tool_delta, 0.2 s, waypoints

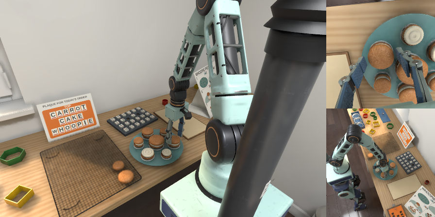R 74 581 731, 0 100 2, -69 1 -72, 70. Base. Camera 647, 2 50 86, 100 -3 0

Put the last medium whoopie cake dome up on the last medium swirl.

R499512477500500500500 B500500500
